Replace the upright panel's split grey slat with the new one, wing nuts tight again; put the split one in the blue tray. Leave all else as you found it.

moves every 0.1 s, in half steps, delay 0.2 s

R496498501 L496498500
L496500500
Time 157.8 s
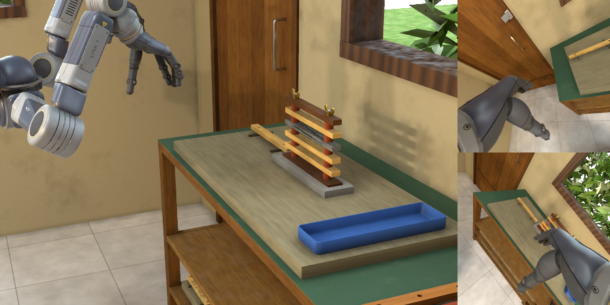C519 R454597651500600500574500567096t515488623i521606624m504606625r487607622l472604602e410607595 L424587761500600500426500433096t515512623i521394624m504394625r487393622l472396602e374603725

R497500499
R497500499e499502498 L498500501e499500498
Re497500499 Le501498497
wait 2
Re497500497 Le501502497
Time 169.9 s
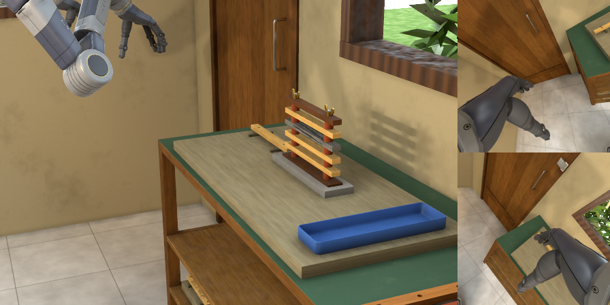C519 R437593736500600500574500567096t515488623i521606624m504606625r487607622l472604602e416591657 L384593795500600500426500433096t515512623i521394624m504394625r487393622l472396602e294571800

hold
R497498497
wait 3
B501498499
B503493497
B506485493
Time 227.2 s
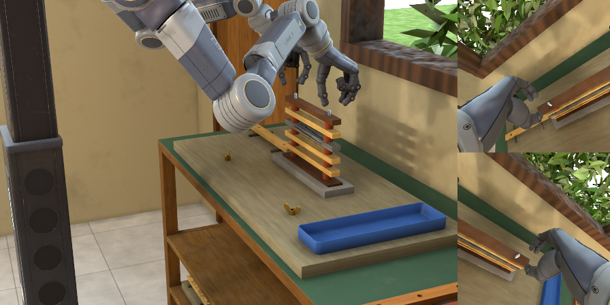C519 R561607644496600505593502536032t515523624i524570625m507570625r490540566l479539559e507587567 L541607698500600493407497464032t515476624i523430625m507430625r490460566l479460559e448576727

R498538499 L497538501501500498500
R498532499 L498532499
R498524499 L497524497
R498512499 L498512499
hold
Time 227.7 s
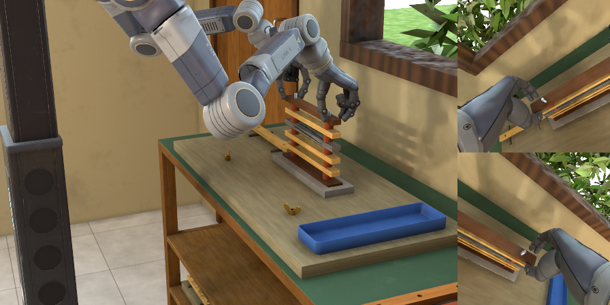C519 R561617644495600506593503536032t515523624i524570625m507570625r490540566l479539559e502591567 L541617698500600493407498464032t515476624i523430625m507430625r490460566l479460559e445580724

hold
Rt500504500i500497500m500496500 Lt500496500i500504500m500504500
Rt500505500i500496500m500495500 Lt500495500i500505500m500505500
Rt500505500m500495500 Li500505500m500505500
Rt500504500i500496500m500495500 Lt500496500i500505500m500505500
Rt500504500i500496500m500495500 Lt500496500i500505500m500505500
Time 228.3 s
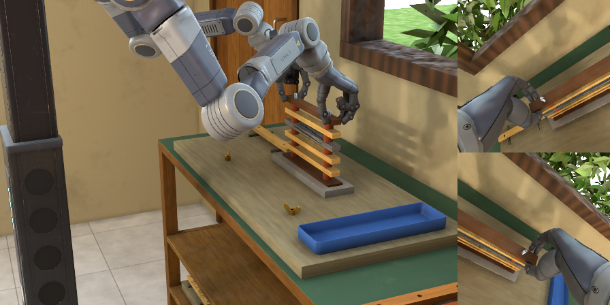C519 R561618644495600506593503536027t515526624i524568625m507567625r490540566l479539559e501591567 L541618698500600493407498464026t515474624i523433625m506433625r490460566l479460559e444581724

Rt500499500m500499500 Lt500501500i500505500m499500500
Ri500496500 Lt501494499i500502499m500502499
Rt500506499i500499500m499497499 Lt501487496i499504498m500505497r500500497l500500498
Rt501513497i499497499m499493498r500500498l500500498 Lt502481494i499506497m500508496
Rt502519495i499494498m499491497r500500497l501500497 Li499508498m499508497l500500497
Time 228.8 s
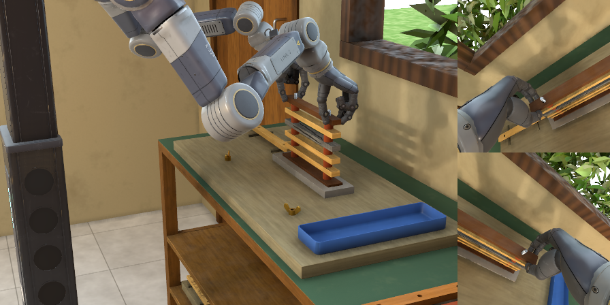C519 R561618644495600506593502536023t515526625i524563625m507564626r490540566l479539559e501591567 L541618698501600493407498464021t515473625i524437626m506436625r490460566l479460559e444581724

Rt502518494m500491496 Lm499509497r500500497
Ri499492498m500490496r500500497l501501497 Ll501499498
Rt501517495r500500497 Lt501484496i499509497r500500497l501499498
Rl500500498
Rr500500497l500500498 Lr500500497l500500498
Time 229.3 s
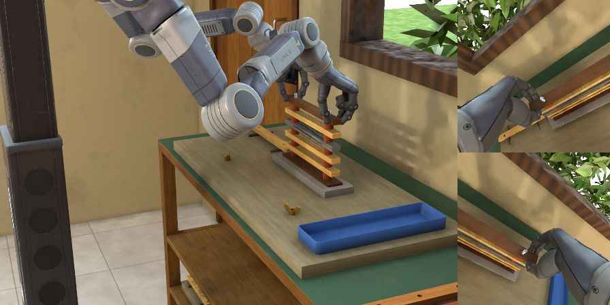C519 R561618644495600506593503536019t515530624i524564625m507563626r490540562l479539556e501591567 L541618698500600493407498464019t515470624i524436626m506436625r491460561l479460556e444581724

R496498498 L496496498
R496490498r500501497l500501498 L496490498t502483495m500508497r499499497l500500498
R498480499 L498480499
R498470499 L498470499l500499498e512484512
R498466499r499501498l500501499 L498466499
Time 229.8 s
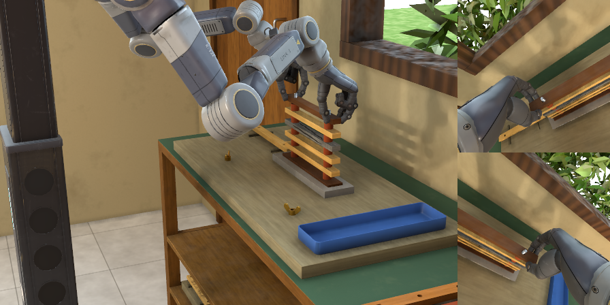C519 R561617644495600506593502536019t515529624i523563625m507563626r490541558l479540553e501591567 L541617698500600493407498464019t515471624i524437625m506437625r490460558l479459553e444581724

R498468499e520484499 L498468499
R499474497 L498474499r500498499
R499482497 L498484499
R498490499 L498490499
R498494499 L498492499
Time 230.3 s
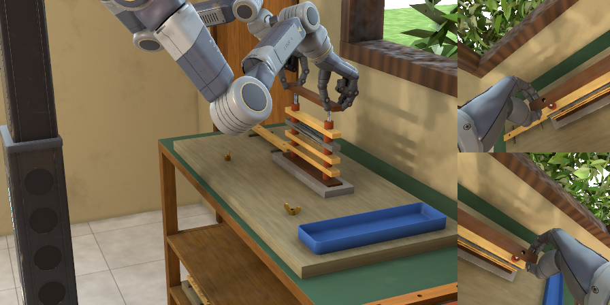C519 R561609644495600506593502536019t515529624i523563625m507563626r490542556l478541551e505588567 L541609698501600493407498464019t515471624i524437625m506437625r490458556l478459551e446577726

hold
hold
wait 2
R485496494 L485496494
R469498487 L468500489
R448524479 L447526480
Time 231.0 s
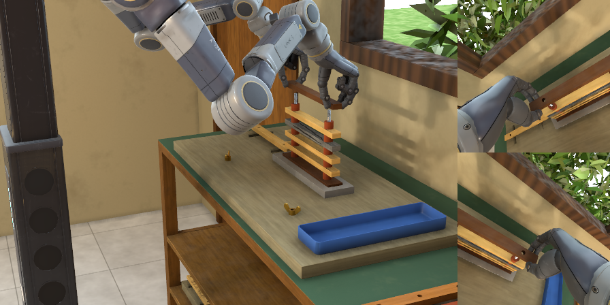C519 R561608644495600506593502536019t515529624i523563625m507563626r490542556l478541551e506588567 L541608698500600493407498464019t515471624i524437625m507437625r490458556l478459551e447577726

R433554474 L430554475e437544485
R425570471 L423568472e425548478
R425568471 L425568473e422546470
R441554476 L440556477e436536471
R456540482 L457540484
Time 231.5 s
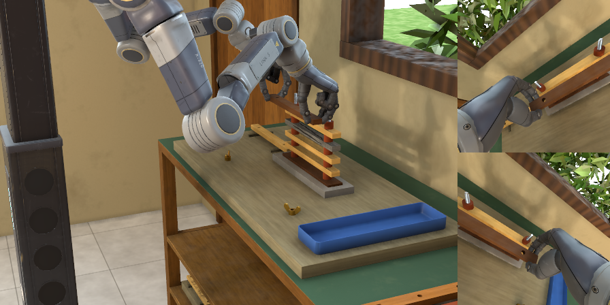C519 R547618639495600506593502536019t515529624i523563625m507563626r490542556l478541551e489598563 L526618693501600493407498464019t516471624i524437625m507437625r490458556l478459551e433586723

R463536485 L464534487
R465536485 L464534487
R468528489e366502605 L466532488
R470524490 L468528489
R470526490 L470528490
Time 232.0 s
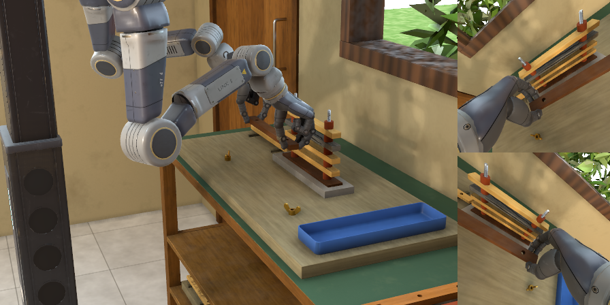C519 R535630634495600506593502536019t515529624i523563625m507563626r490542556l478541551e458606572 L514630688501600493407498464019t516471624i524437625m507437625r490458556l478459551e419593716

R469532487498500499500 L472528489
R471530486 L473528487
R468548484 L468544484
R461574484 L461572484
R466584488e457478515 L466584488
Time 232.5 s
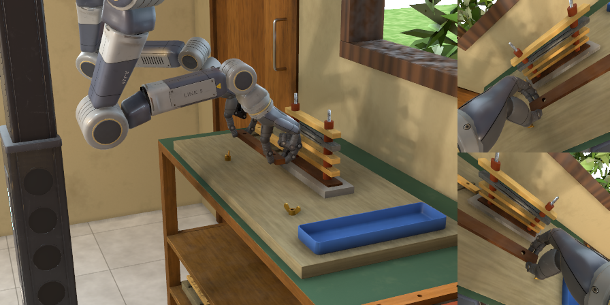C519 R527638631495600506593502535019t515529624i523563625m507563626r490542556l478541551e434600591 L506638685501600493407498464019t516471624i524437625m507437625r490458556l478459551e410594714

R480576492 L481576494
R493558495 L493558497
R499540497t502516495r500501499l500501499 L499540497t501484495i498508498r500499500
R502522496t501508498i500496499m500495498r500501500 L499520497t500492498i499504499m500504499
Rt500499500i500501500m500501500r500499500l500500501 L498506499t500501500i501500500m500499500r500501500
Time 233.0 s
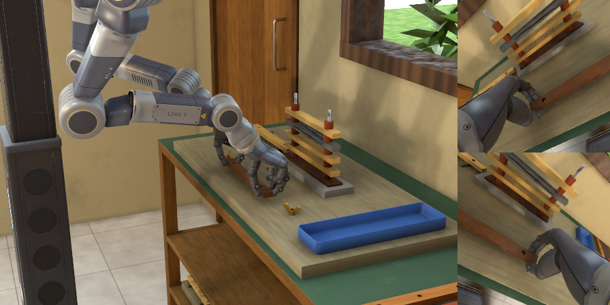C519 R520657629495600506593502536019t515529624i523563625m507563626r490542556l478541551e425596593 L500657683501600493407498464019t516471624i524437625m507437625r490458556l478459551e406593713

Rt500499500i500502500m500502500r500499500l500499501 Lt500501500i501498500m500498500r500501500
Rt500498500i500504500m500504500 Lt500502500i500497500m500497500
Rt500497500i500504500m500505500 Lt500503500i500496500m500495501
Rt500496500i500505500m500508501r500499502l501499502 Lt500504500i500494500m500493501r500501502l500501501
R498500499t500497500i500504500r500499506l501498503 Li500493500m500492501r500501504l500501503
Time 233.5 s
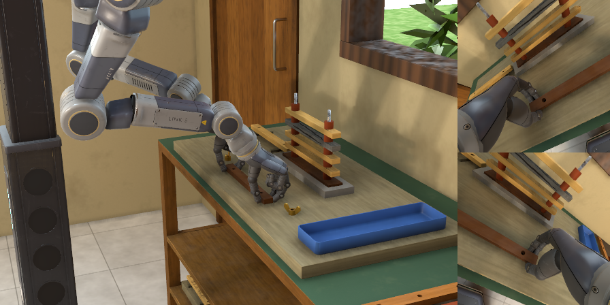C519 R520660629495600506593502536023t515526624i524565625m507564625r490541556l478541552e426596593 L500660683501600493407498464023t515473625i525435625m507436624r490458556l478459551e406594713

Rt500499500m499507501l501497504 Li499494500m500492501l501503504
Rl501499505 Li499496500m500493502r500501507l501501505
Rr500500502 Lm500494502l500500503
Rr500500502l500501503 Ll500500503
Rr500500502l500500502 Li500501500r500500502
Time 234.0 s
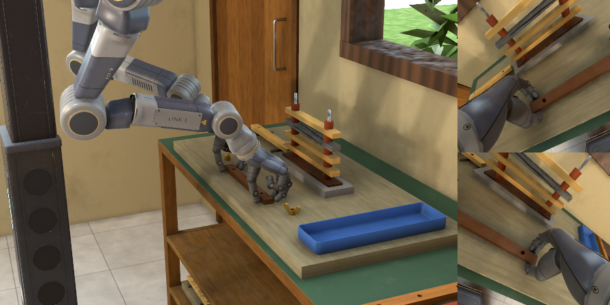C519 R520660629495600506593502535032t515523624i524570625m506571625r490540562l478538556e426596593 L500660683501600493407498464033t515477624i524428625m506431624r490459561l479461555e406594713

Rr500500502 Li500502500m500494502l500500502
Rr500500502 Lm500494503r500500501
Rm501502501r500500502 Li500502500
hold
Rm501501501e507508477
Re512512462
Re512512460
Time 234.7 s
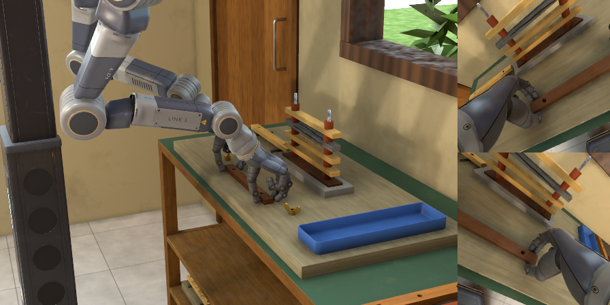C519 R520660629495600506593502535033t515523624i524570625m506572625r490540566l478539559e426596593 L500660683501600493407498464033t515477624i523430625m506430625r490460566l478461559e406594713

Rm500501501e513510464
R500494500e511508468 L500494500
R500476500e507506477 L500476500
R502450501m500499500 L502454501
R506428502 L506428500m500503499
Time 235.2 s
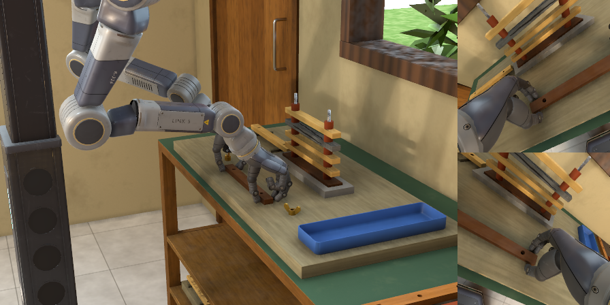C519 R520660629495600506593502535033t515523624i524570625m507572626r490540566l478539559e429599583 L500659683501600493407498464034t515477624i523430625m506427626r490460566l478461559e406594713

R516414504m500498499 L516412504m500505498
R530412510 L530410510
R547418517 L546416515t500499500
R559424520 L557424519
R563428520 L563430522e569496511
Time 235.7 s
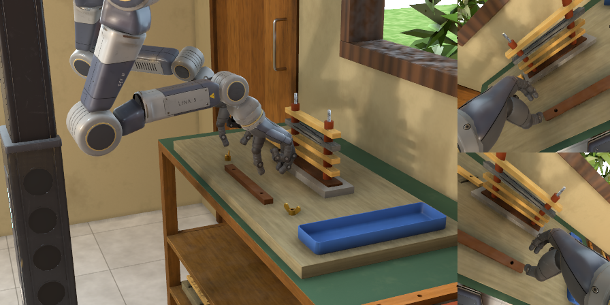C519 R524641630496600506594502535032t515523624i524570625m507570625r490540566l478539559e436602580 L504641684501600493407498464033t515477624i523430625m506429625r490460566l478461559e408593715

R563430522 L564430524e579480528
R562430523 L564428524e581468535
R562428523 L564428524e581460535
R562428523 L564428524e579454533
R564430524 L564430524e575450529
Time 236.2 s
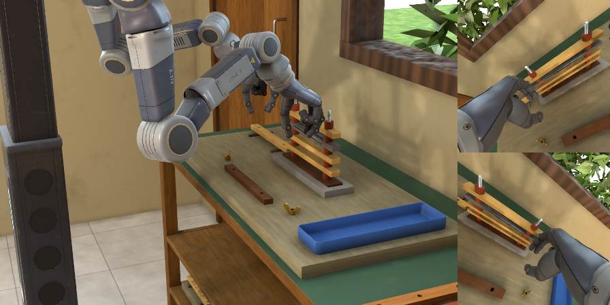C519 R541621637495600505594503535032t515523624i524570625m507570625r490540566l478539559e474604571 L521621691500600493407497464032t515477624i523430625m506429625r490460566l478461559e428590719

R562448523 L562448523
R554490520 L554490520
R540524514 L539524516
R517532505 L517532507
R503526499 L502526501
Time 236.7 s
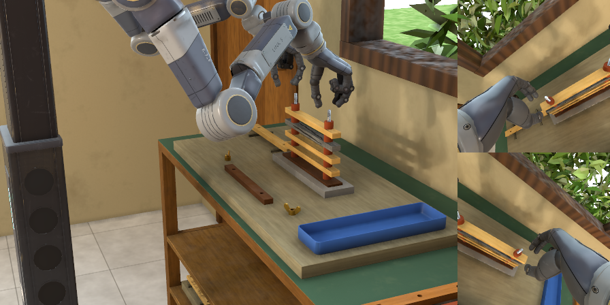C519 R559608643495600505594503535032t515523624i524570625m507570625r490540566l478539559e499594573 L538608697500600493407497464032t515476624i523430625m506429625r490460566l478461559e445579725

R496518498 L496518498
R496510498 L496510500
hold
R499502497 L498502499
hold
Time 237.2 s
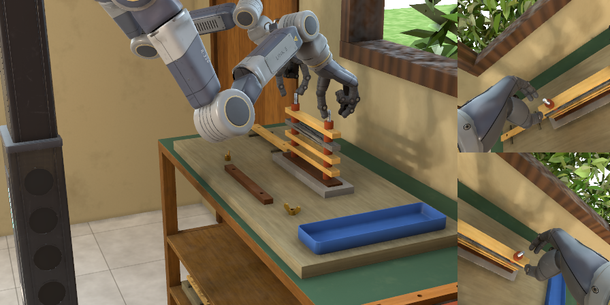C519 R561614644495600506594502535032t515523624i524570625m507570625r490540566l478539559e497595573 L540614698501600493407498464032t515476624i523430625m506429625r490460566l478461559e445581723

R498498499
hold
hold
hold
R498516499 L498516499
R498532499 L498532499
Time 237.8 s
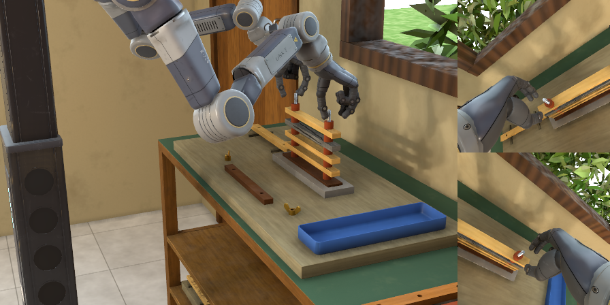C519 R561614644495600506594502535032t515523624i524570625m507570625r490540566l478539559e497595573 L540614698501600493407498464032t515476624i523430625m506429625r490460566l478461559e445582723

R496540498 L498538499e493508495
R496538498 L498538499
R498532499 L498532499500502500500
R498524499 L498524499
R498512499 L498512499500500500500
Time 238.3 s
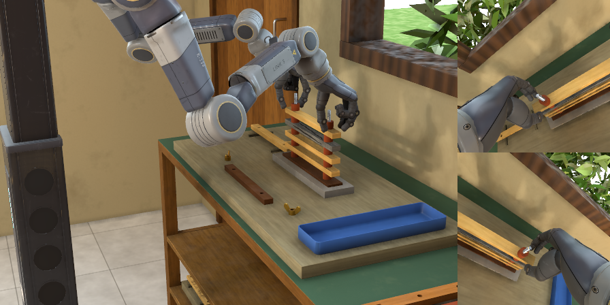C519 R561623644495600506593502535032t515523624i524570625m507570625r490540566l478539559e493597573 L541623698500600493407498464032t515476624i523430625m506429625r490460566l478461559e443584722

hold
hold
Rt500504500i500496500m500496500 Lt500496500i500503500m500504500
Rt500505500i500495500m500495500 Lt500495500i500504500m500505500
Rt500505500i500495500m500495500 Lm500505500
Rt500505500i500495500m500495500 Lt500495500i500504500m500505500
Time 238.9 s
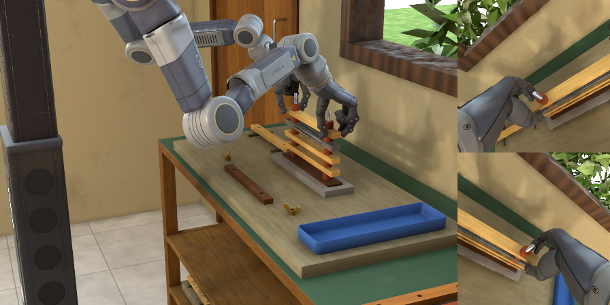C519 R561626644495600506594502535028t515525624i524569625m507568625r490540566l478539559e492598573 L541626698500600493406497465029t515475625i523431625m506431625r490460566l478461559e442585721

Rt500505500i500495500m500495500 Lt500495500i500504500m500505500
Rt500501500i500499500m500499500 Lt499500500i500504500m500501500
Rt500507498i499497499m499497499r500500499 Lt500497499i500501500m500502499
Rt501514496i499495498m499495497r500500497l501501498 Lt500490497i500503499m500504498r500500499l501500499
Rt501518494i499492497m499492496 Lt501482495i499505498m500507497r500500497l501500497
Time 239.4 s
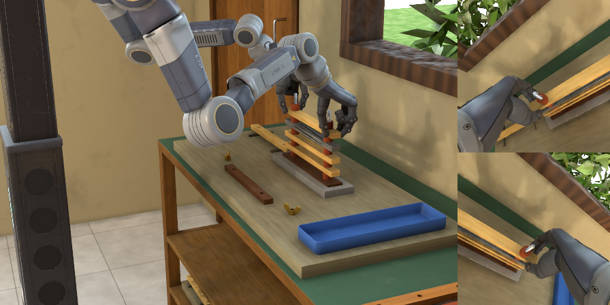C519 R561626644495600506594502535022t515528625i524564626m507564626r490540566l478539559e492598573 L541626698500600493406498465022t515472625i524436625m506436626r490460566l478461559e442585721

Rr500500497l501501497 Lt501481495i499507498m500508497
Rt502517495i499491498m500491497r500500497 Lt501482495i499508498m499509497r500500497
Rl500500498 Lr500500497l500500498
Rr500500497l500500498 Ll500499498
Lr500500497l500499498
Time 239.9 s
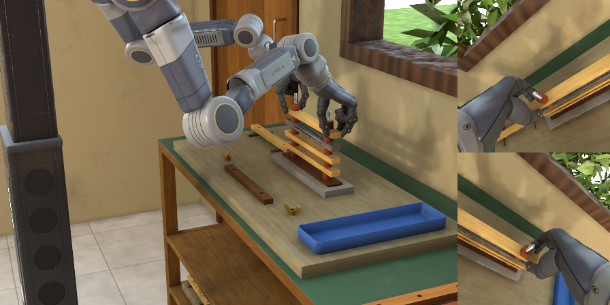C519 R561626644495600506594502535019t515530624i524564625m506564625r490540562l479540556e492598573 L541626698500600493406498465019t515470624i524436625m506436625r490460562l479460556e442585721

Rt501517495r500501497l500501498
L498496499r500499497l500499498
R498490499r500501497l500501498 L498488499
R498478499 L498478499
R499464497 L498466499r499499498l500499498
R499456497r500501499l500501498 L498456499
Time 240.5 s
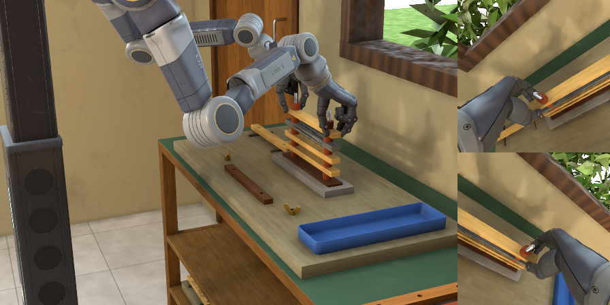C519 R561625644495600506594502535019t515530624i524564626m506564625r490541558l478541553e492598573 L541625698500600493406497465019t515470624i524436625m506436626r491459558l478459553e442585721

R498450499 L498448499
R498446499e532482500 L498446499r500498499e517476516
R498456499i498491497r499501499 L498456499
R498468499 L498470499
R496480498 L496480498
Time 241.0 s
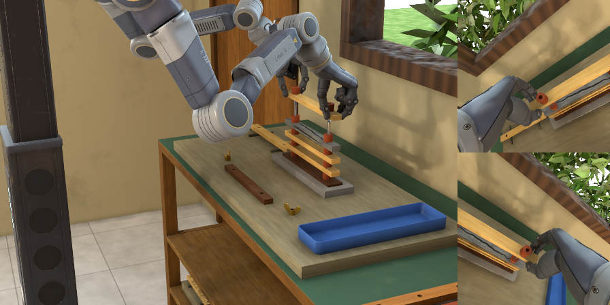C519 R561613644496600506594502535019t515530624i524564626m506564625r490542556l478542551e498595573 L541613698500600493406498465019t515470624i524436625m506436626r490458556l478458551e445581724

R497486497 L496486498
L498492499
R498496499
hold
hold
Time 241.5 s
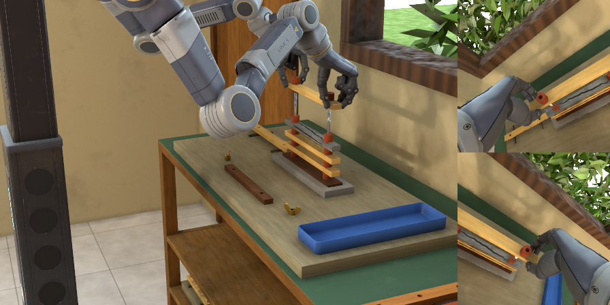C519 R561608644495600506594502535019t515530624i523564625m506564625r489543556l478542550e500593574 L541608698500600493406498465019t515470624i524436625m506436626r490457556l478458551e447579725

hold
R487494495 L487492495
R474492489 L472492489
R456512482 L455514483
R442536478501498498500 L442538478501500498500e447536487
R436548476 L436548478e436540482
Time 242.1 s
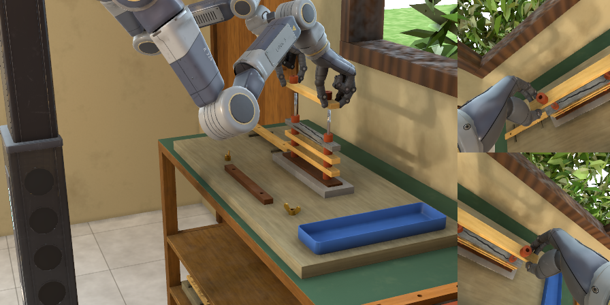C519 R559607643495600506594502535019t515530624i523564625m506564625r489543556l478542550e499594573 L538607697500600493406498465019t515470624i524436625m506436626r490457556l478458551e445580725

R438550477502500496500 L436550478501498498500t502483495e433542474
R444556479 L442556478501498498500e431542467
R450562479 L447560480501500498500e432536465
R461568484 L460568486e440528467
R472574490 L472574490e452520469
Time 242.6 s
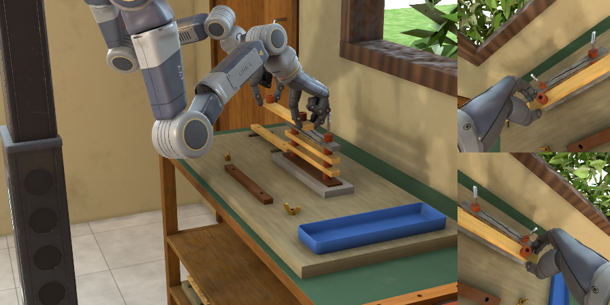C519 R543620638497600507593500536019t515530624i523564625m506564625r489543556l478542550e474604571 L522620691502600493407500464019t515470624i524436625m506436626r490457556l478458551e428591718

R485580494501500498500 L483578493e467514475
R495582496 L493580495e480512481
R498582499 L499582497e487510484
R498578499 L498580499e492508484
R498568499 L498570499e495508485
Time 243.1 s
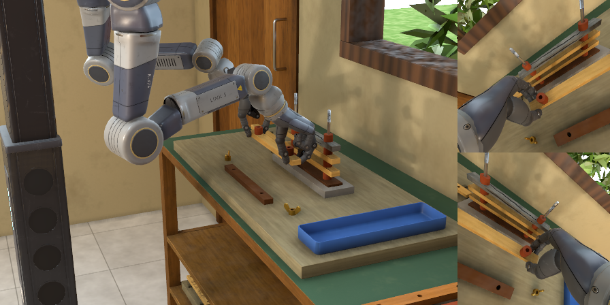C519 R537641635498600507593499536019t515530624i523564625m506564625r489543556l478542550e452605575 L516641689503600493407500464019t515470624i524436625m506436626r490457556l478458551e416596711

R496556498 L498556499e499508487
R496542498 L498540499e500506489
R499528497t501513496i500493498m500493497 L499526497501500498500t502487496i499507498m500507497e500502494
R499512497t500504499i500498499m500498499 L499512497t501496499i500502499m500502499
Rt500499500i500501500m500501500 Lt500501500i500499500m500499500
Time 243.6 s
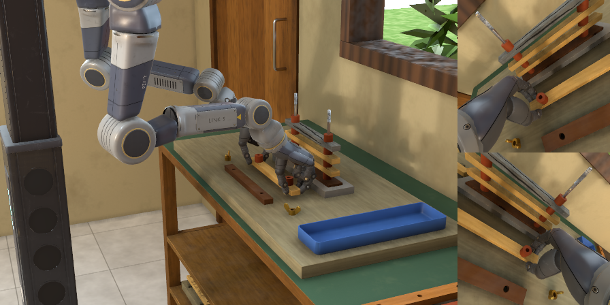C519 R537658635498600507593499536019t515530624i523564625m506564625r489543556l478542550e449605576 L516658689502600493407500464019t515470625i524436625m506436626r490457556l478458551e415598707

R498500499t500498500i499502500m500502500 Lt500502500i500497500m500497500
Rt500497500i499504500m500504500 Lt500502500i500496501m500496501
Rt500496500i500505500m500505500 L498500499t500503500i500495500m500495501
Rt500496500m500506500r500499504l501498503 Lt500505500m500494501r500502504l501502503
Rm500506500r500499503l500499503 Lm500493501r500501504l500501503
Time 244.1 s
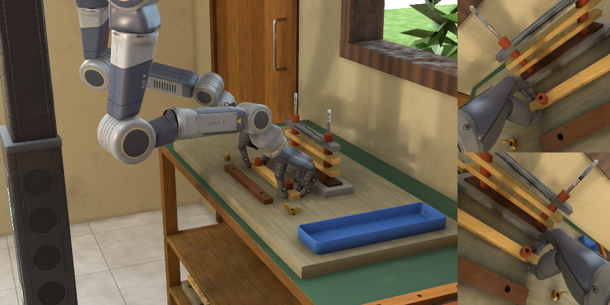C519 R537660635498600507593499536024t515527624i523566625m507565625r489543556l478542550e450605576 L516660689503600494407501464024t515473625i524433625m506434625r490457556l478458551e415598706

Rr500498507l501498506 Lt500502500m501493500r500502507l501502505
Rr500499504l500499503 Ll500501503
Rm500500501l501498504 Lr500500504
Rm500499501r500500502l501499503 Lr500500502l500501503
Rm500498501 Lr500500502l501501503
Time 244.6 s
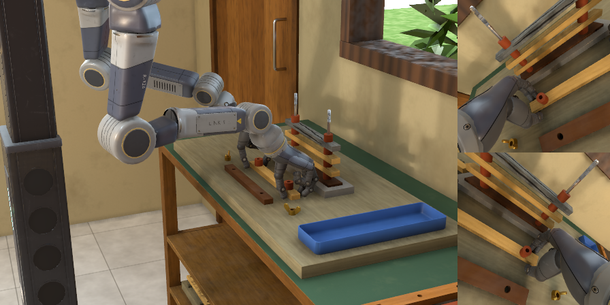C519 R537660635498600507593499536033t515523624i523570625m507572625r490541562l478540556e450605576 L516660689503600494407501464033t515477625i524430625m506428625r490459562l479460556e415598707

Rr500500502 Lm500500501r500500502
Rr500500502l500500501 Lr500500502l500500502
R498496499l500500501 L498496499t500499499m500501501
R498478499m499498499 L498478499
R498454499m499499499r500500501 L498454499m500502500
R498428499 L498428499t500501500
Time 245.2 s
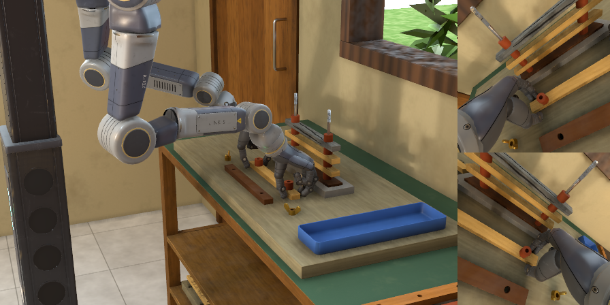C519 R537660635498600507593499536032t515523624i523570625m507571626r490541565l479539559e450605576 L516660689503600494407501464033t515477625i524430625m507427626r490459566l478461560e415598707

R498408499m500501500 L498408499
R499396497 L499396497
R499394497 L499394497e524488525
R500396500 L501394498e533484529
R504398502500498500500t500501500 L504398500t500501500m500501499e542480528
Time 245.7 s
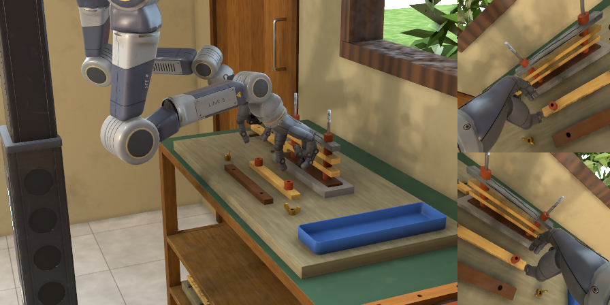C519 R537640635498600507593499536032t515523624i523570625m506570625r490540566l478539559e452605575 L516639689503600494407501464033t515477624i524430625m507429626r490459566l478461560e416596710

R514410508497494501500t501506499i500497499m500498499r500500499l500500499 L517410501502506501500t500496500i500502500m500504499r500500499l501500499e553474533
R524426516497488501500t500501500i501500500m501500500r500499500l501500500 L529426503502514501500t500499500i500501500m500501500r500501500l501500500e561466540
R531446519498476499500m500499500 L538448503501524503500t500495499i500503499m500503499r500500499l500500499e555462540
R533464520496468498500m500500501r500500501 L540466503503532503500t500501500i500499500m500499500r500501500l500500501e546460536
R534476523496464500500t500499500 L542476504504536502500i500499500e541458532
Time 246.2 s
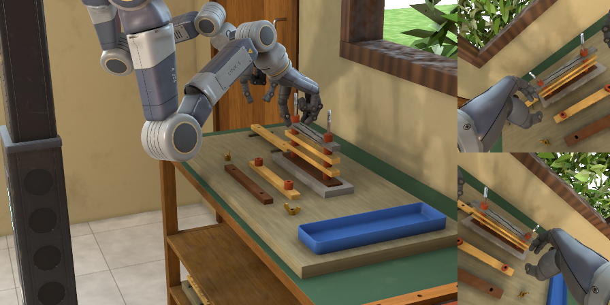C519 R540614637498600506592499540028t515526624i523568625m506569625r490540565l478539559e475604570 L519614689502600495405501469029t515475624i524431625m507432625r490459566l479461559e428590719

R537480526496464498500 L545480506504536500500r500500501e542458528
R541482528496464498500 L550482505504536500500
R542484528496466498500e570460499 L552484504504536502500l500500499
R541486528498466499500 L550488505504534502500
R534492523498468499500 L543490505502530501500
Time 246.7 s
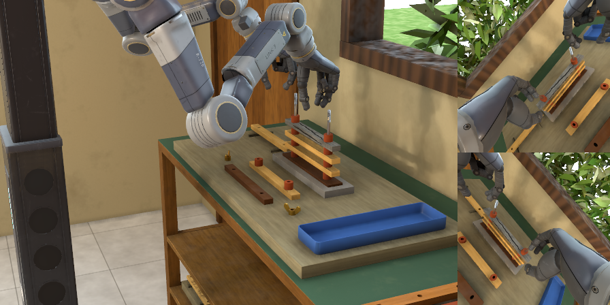C519 R550607644498600501574501568030t515524624i524570625m506569625r490540566l479539559e496595569 L532607691499600498400499501030t515476624i524430625m507431625r490460566l479461560e440579728

R522500515499480497500 L527500503502520501500
R510510508501492498500 L511510500501510498500
R501512503500498500500 L502512501
R500506500 L500508500
R500502500
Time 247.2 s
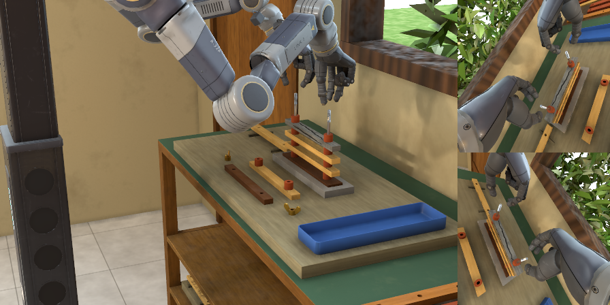C519 R558607650498600498557502582030t515524624i524570625m506569626r490540566l479539559e506588570 L542607692497600501403497524030t515476624i524430625m507431625r490460566l478461559e448572729

R500502500
L498500499
L498500499
hold
hold
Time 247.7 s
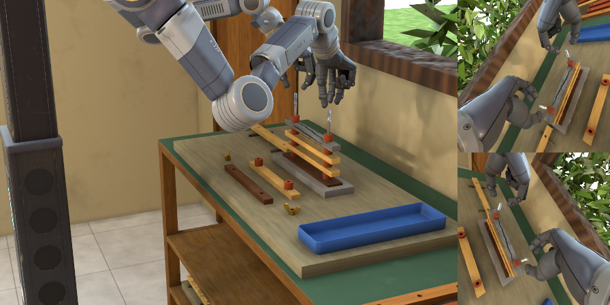C519 R559608650498600498557503582030t515524624i524570625m506569626r490540566l479539559e506588571 L543608692498600500403498524030t515476624i524430625m507431625r490460566l478461559e448573729

hold
R499518497500498500500 L496520498
R499540497 L496542498502502501500
R497558497 L499556497e493516491
R498562499 L499560497500500500500e494516489
R498560499501500498500 L496560498
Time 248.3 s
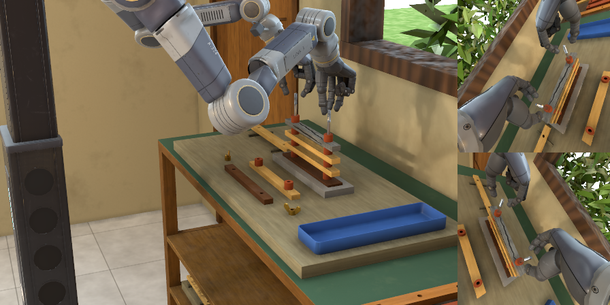C519 R559614650498600498556503583030t515524624i524570625m506569626r490540566l479539559e504590570 L542614692497600501403497525030t515476624i524430625m507431625r490460566l478461559e447575728

R496554498 L497554501
R496542498 L498542499
R498528499 L498528499
R498514499 L498514499
hold
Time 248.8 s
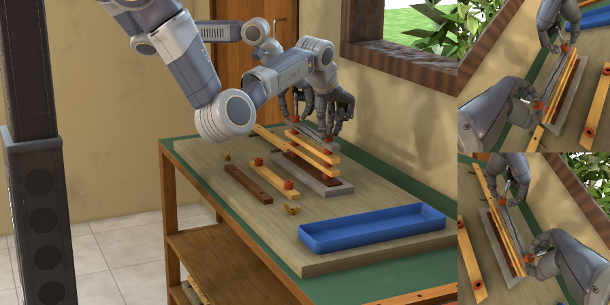C519 R559628650499600498556502583030t515524624i524570625m506569626r490540566l479539559e498594570 L542629692497600501403497525030t515476624i524430625m507431625r490460566l478461559e445580724

hold
Rt500504500i499496500m500495500 Lt500497500i500503500m500504500
Rt500505500i499495500 Lt500496500i500504500
Ri500495500m500494500 Li500504500m500504500
Rt500504500i500495500m500494500 Lt500497500i500504500m500504500
Rt500504500i500495500m500495500 Lt500497500i500504500m500504500
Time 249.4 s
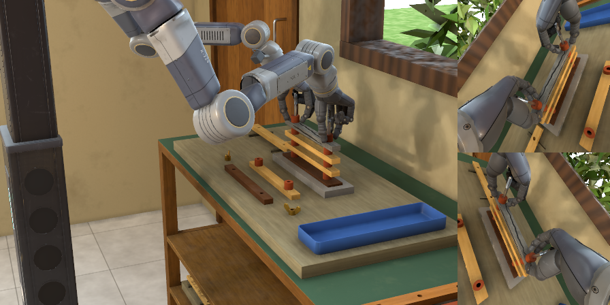C519 R559630650499600498556502583025t515527624i524567625m506566626r490540566l479539559e497595570 L542630692497600501403497525026t515474624i524433625m507433625r490460566l478461559e445581724

Ri500495500m500494500 Li500504500m500504500
Rt500499500i500495500m500500499 Lt500497500i500504500m500505500
Rt500503499i500498499m500497498 Lt500501500i500504500m500505500
Rt500509498i499497499m500495498r500500498l500501499 Li500503500m500499500
Rt501514496i499496498m500493498r500500497l500500497 Lt500495499i499501499m499502499r500500499
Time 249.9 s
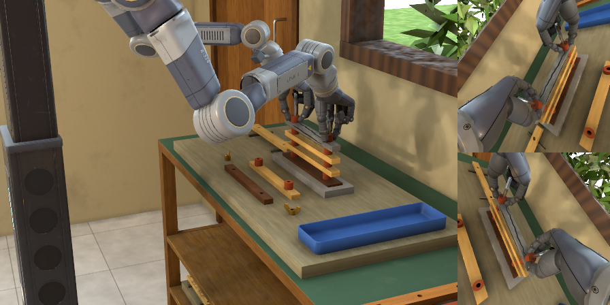C519 R559630650499600498556502583016t515530625i524561626m506561626r490540566l479539559e497595570 L542630692497600501403497525017t515471624i524438625m507438625r490460566l478461559e445581724

Rt501511497m500495498l501500497 L496500498t501488497i499503499m499504498r500500497l501499498
Rm500494497r500500497l501500497 Lt501487497i499505498m499506497
Ri499495498r500500497l501501497 Lt500492498i499505499m500505498r500500497l501499497
Rt501510497 Lr500500497
Rt501511497r500500497l500500498 Lt500492498r500500497l500500498
